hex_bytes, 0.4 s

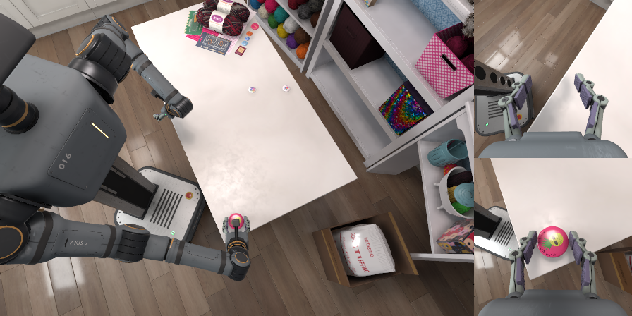R -3 1047 110, -3 74 67, 100 1 3, 61. L -330 1035 598, -55 73 40, 50 -10 86, 80. Camera 1832, 0 94 33, 100 0 0

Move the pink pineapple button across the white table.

7798279008137F97D94564607DD4CB8A65908573E3
